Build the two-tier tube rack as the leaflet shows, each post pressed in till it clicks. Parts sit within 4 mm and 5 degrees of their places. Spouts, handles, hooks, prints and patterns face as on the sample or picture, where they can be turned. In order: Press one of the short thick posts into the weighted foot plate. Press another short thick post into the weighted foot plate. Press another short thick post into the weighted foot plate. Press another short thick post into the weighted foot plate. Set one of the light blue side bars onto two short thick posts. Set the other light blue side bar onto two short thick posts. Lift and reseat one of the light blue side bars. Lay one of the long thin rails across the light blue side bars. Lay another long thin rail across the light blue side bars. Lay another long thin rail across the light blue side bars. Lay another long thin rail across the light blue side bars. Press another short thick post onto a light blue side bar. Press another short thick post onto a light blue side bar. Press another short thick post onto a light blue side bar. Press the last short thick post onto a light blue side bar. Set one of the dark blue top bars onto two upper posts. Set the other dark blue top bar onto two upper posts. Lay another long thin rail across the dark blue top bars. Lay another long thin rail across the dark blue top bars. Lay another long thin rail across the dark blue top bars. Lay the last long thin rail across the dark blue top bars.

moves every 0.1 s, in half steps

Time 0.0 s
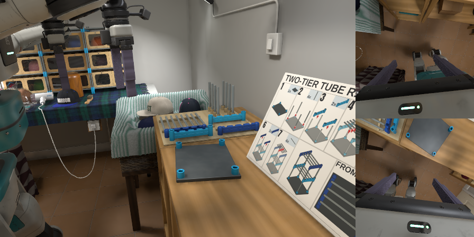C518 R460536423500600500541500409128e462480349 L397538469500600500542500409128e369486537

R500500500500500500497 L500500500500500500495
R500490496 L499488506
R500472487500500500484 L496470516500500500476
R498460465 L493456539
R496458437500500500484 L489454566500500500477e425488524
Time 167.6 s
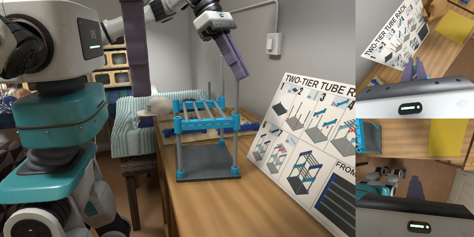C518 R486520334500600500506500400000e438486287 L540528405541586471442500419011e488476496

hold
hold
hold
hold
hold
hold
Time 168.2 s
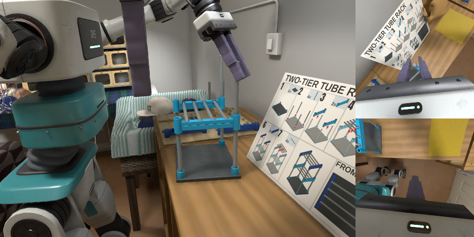C518 R486519334500600500506500400000e438486287 L540529405541587471442500419026e488476496

L500478500500500500504
L500452500
L500424500
L501414507500498500500
L508442545500490504500e483470518
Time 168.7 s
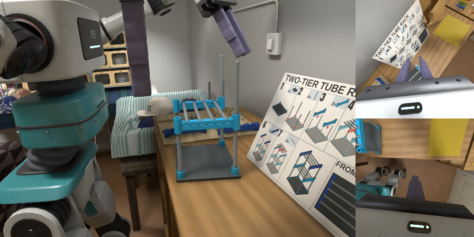C518 R486519334500600500506500400000e438486287 L540514406541587471442500418030e486470494

L514480584500482509500
L517510604499478511500
L516526606499478511500
L517530604499478511500
L516530606500478509500
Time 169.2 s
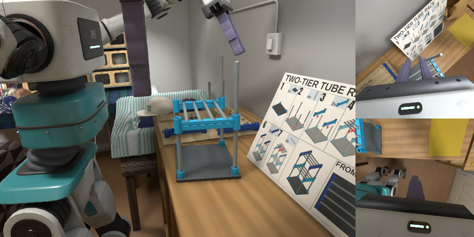C518 R486519334500600500506500400000e438486287 L544516432538590478459495409030e482471510

L516532606502476510500
L514532605502476510500
L514530605500476509500
L512530606501476507500e472510549
L509530607501476507500
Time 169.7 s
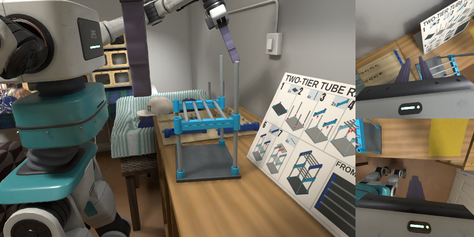C518 R486520334500600500506500400000e438486287 L548525464534593487483492402030e476476525

L507528606501476507500
L507530606502476508500
L504530607503476506500
L500530606502476505500
L498528606502476505500
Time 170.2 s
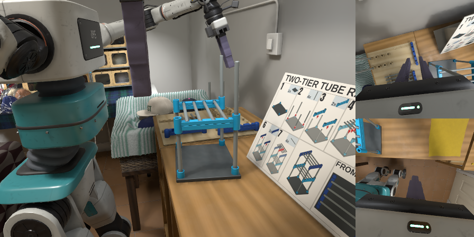C518 R486519334500600500506500400000e438486287 L549533493530595495507492401030e468482536

L497528607502476505500
L496530606503476504500
L491530606503474504500e470510527
L489530605503474504500e472508523
L488528604503476504500e473510522
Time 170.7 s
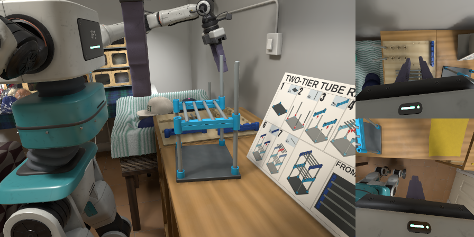C518 R486520334500600500506500400000e438487287 L547541523526596503530495405030e460486544

L485528605503476504500
L485528605504476502500
L485528605505476503500
L485530605504476502500
L485530605504474502500
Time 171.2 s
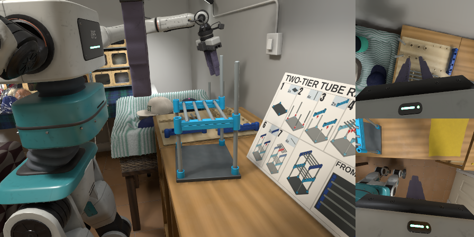C518 R486520334500600500506500400000e438487287 L543549552522597511551498414030e453490549

L485530601504476500500
L485532592504478500500
L488530569504484500500
L494528542502490501500
L499516520
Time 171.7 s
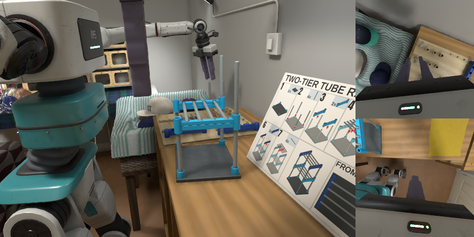C518 R486519334500600500506500400000e438487287 L540557570520597516564500423030e452493550

hold
hold
hold
hold
hold
L499500497
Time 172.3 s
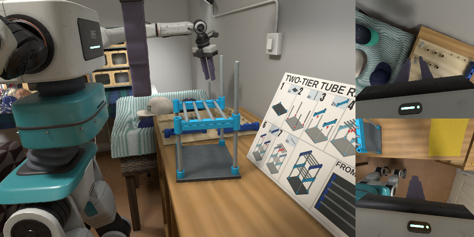C518 R486520334500600500506500400000e438487287 L540557570520597516564500423030e452493550

hold
hold
hold
L500516500
L500534500501500498500
L500548500
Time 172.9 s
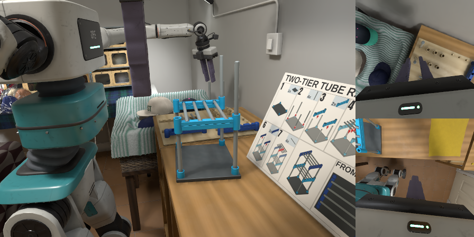C518 R486520334500600500506500400000e438486287 L540561570520597517564500423030e452495551

L499554502
L500548500e503508499
L500536500
L501516498
hold
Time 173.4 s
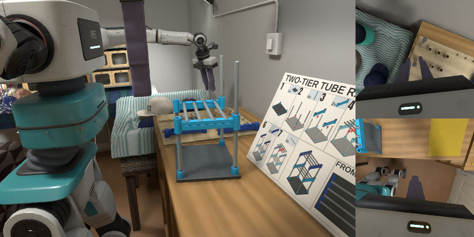C518 R486520334500600500506500400000e438486287 L540571570520596517564500423030e452497551

L500500500
L500500500500500500470
hold
hold
hold
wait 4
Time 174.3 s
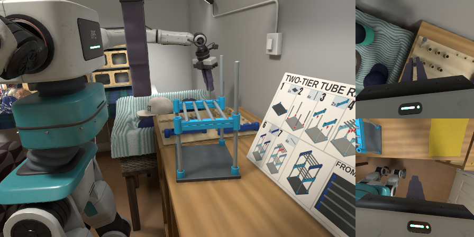C518 R486520334500600500506500400000e438486287 L540571570520596517564500423011e452497551

L500478500
L500454500
L499426497
L498408492499502502500
L493402474499508502500
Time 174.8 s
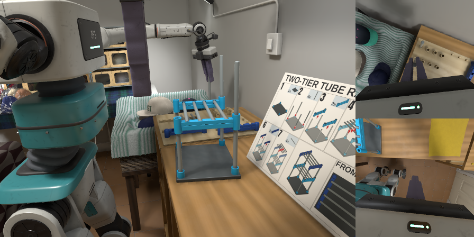C518 R486520334500600500506500400000e438486287 L540556569520596516563500422011e451493551

L489410453501512503500
L483422434500518504500
L480438419500522504500
L476454408498524504500
L475464403497526505500e491480500
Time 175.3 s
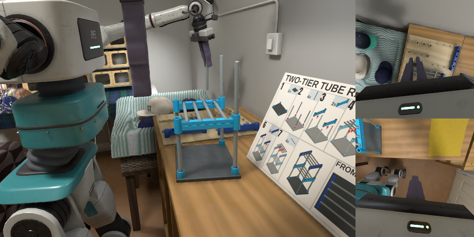C518 R486520334500600500506500400000e438486287 L536538553521597514551502414011e448487551

L473474397497528505500
L474482396497530505500
L474486396497530505500
L474486396498528504500
L473484393496528503500
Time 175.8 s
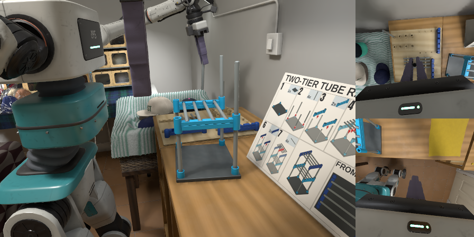C518 R486520334500600500506500400000e438486287 L528531523520598507523502403011e449484550

L472484395496530503500
L474486396496530503500
L474486396499528502500e527478478
L474486396499528502500e529474475
L474486396497528501500e530476473
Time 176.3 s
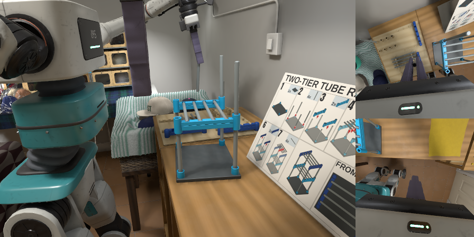C518 R486519334500600500506500400000e438486287 L520527494519598501496501400011e456479545

L474486396497530501500
L473484397497530501500
L474484396496528500500
L474484396496528500500
L473484397498528499500e535472451
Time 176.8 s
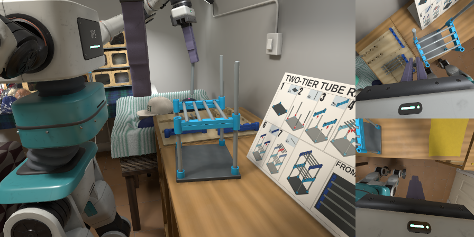C518 R486520334500600500506500400000e438486287 L514523468519598494472499404011e466473534

L473484397498528499500
L474484396496530498500
L474486396496530498500
L474486396497528496500
L474486396497528496500e526476430
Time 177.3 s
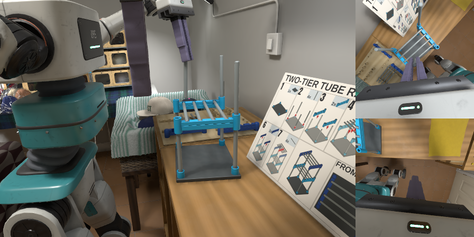C518 R486519334500600500506500400000e438486287 L506519437518598487444499417011e477467517

L474486396497528496500
L473490397496528495500
L473500402496528495500
L477514411497524496500
L486526441497516496500
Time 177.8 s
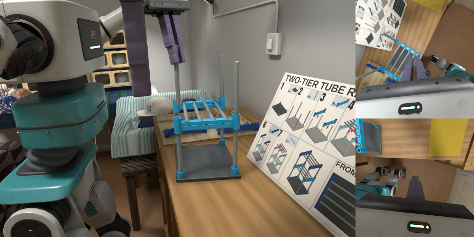C518 R486519334500600500506500400000e438486287 L498518409517597481425500434011e483464496

L494532472
L498522495498502499500
hold
L500500500
hold
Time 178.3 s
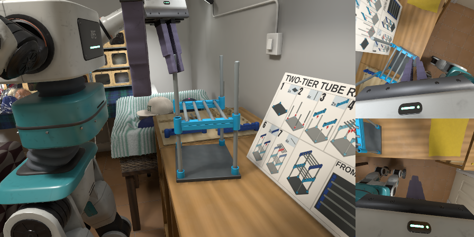C518 R486519334500600500506500400000e438486287 L498522406518596479423500436011e484466494

hold
L500504500
L500508500501500503500
L500514500
L500518500e501502503
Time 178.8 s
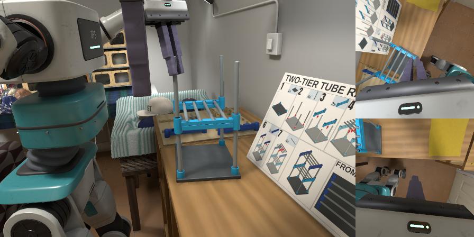C518 R486520334500600500506500400000e438486287 L498524406516597480423500436011e484467494

L500524500
L500526500
L500528500
L500526500
L499528502
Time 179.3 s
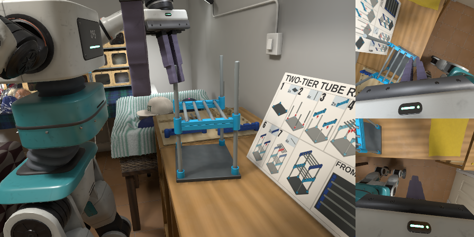C518 R485519334500600500506500400000e438486287 L497529406517596480423500436011e485468494

L500532500
L502532501
hold
hold
L500524500
L500514500
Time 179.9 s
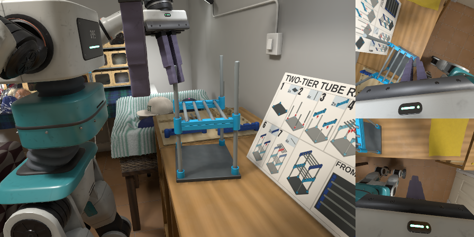C518 R485520334500600500506500400000e438487287 L497529406517596480423500436011e485468494

L500508500
L500504500500500500515
L500502500
hold
hold
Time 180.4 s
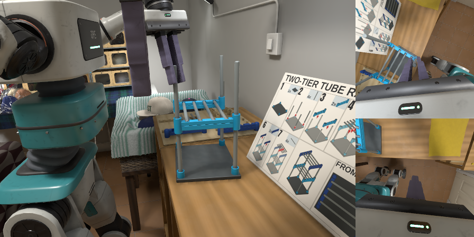C518 R486519334500600500506500400000e438487287 L497529406517596480423500436017e485468494

hold
hold
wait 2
L500478500500500500504
L500452500
L500424500
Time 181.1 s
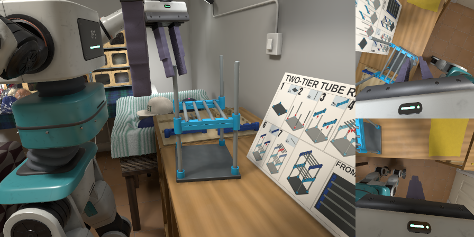C518 R486519334500600500506500400000e438486287 L498522406517596480423500436030e484466494

L502414508e480462499
L516440542502490501500e480472525
L530478579504478502500
L538508599504472502500
L538522604504472500500
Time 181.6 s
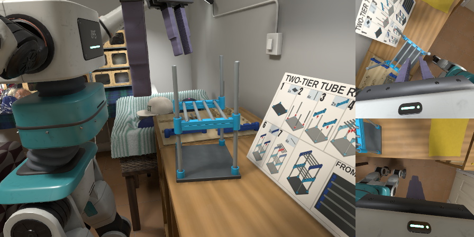C518 R486520334500600500506500400000e438486287 L504513423519597484434501425030e480462504

L537528601504472500500
L537528601506472501500e479516566
L537528601505472498500e473514563
L537528601505474498500e473518560
L537528601504472497500
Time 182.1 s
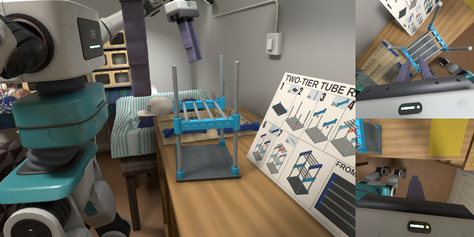C518 R486519334500600500506500400000e438486287 L514521451523597493456504410030e473468523

L540526600504472497500
L538526599505472496500
L537526601505472496500
L537526601505474496500
L539528602503474495500e465520540
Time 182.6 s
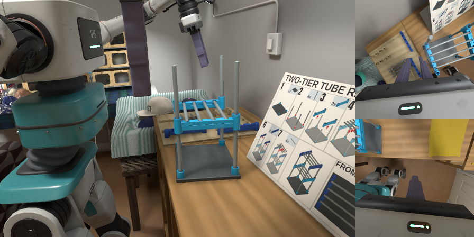C518 R486520334500600500506500400000e438486287 L524528479526596503481508402030e465475537

L539526602503472495500
L537524601503472495500
L538526599503472495500
L538526599502474492500
L537526601502474492500
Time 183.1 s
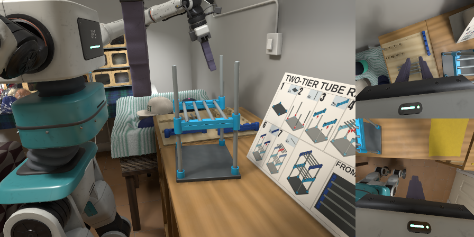C518 R486520334500600500506500400000e438486287 L535536506530595511507510401030e457482545

L537526601502472492500
L538526599503472490500e484514514
L540526600501474489500e484512512
L537524601501474489500
L537526601501474489500
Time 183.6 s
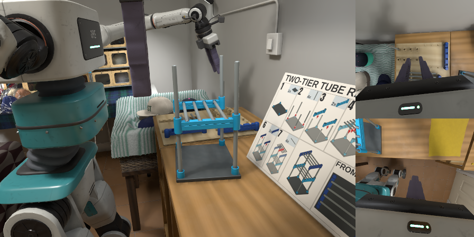C518 R486520334500600500506500400000e438486287 L545543534533592520533509406030e453486549

L538526599501474489500
L537526601501474489500
L537524601499474488500
L538526599499476488500
L536528594500476487500
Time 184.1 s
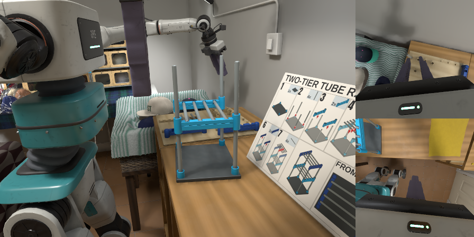C518 R486519334500600500506500400000e438486287 L555550562536589528555504416030e455491548

L535528584502478488500
L526526561500484491500
L519524537501492494500
L509514516500496496500
L503504504
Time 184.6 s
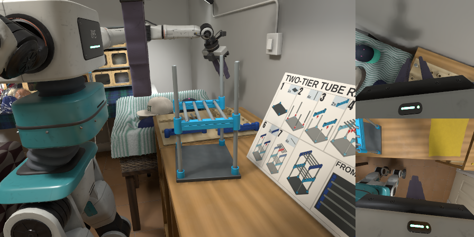C518 R486519334500600500506500400000e438486287 L560556575538587532564500423030e459495546

hold
L501500498
L501502498
L503516499
L504534502
L504548502
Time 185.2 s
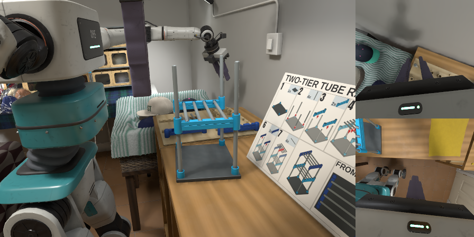C518 R486520334500600500506500400000e438486287 L560560575539587532564500423030e460496546

L500556500e506512497
L500548500
L500534500
L500518500
hold
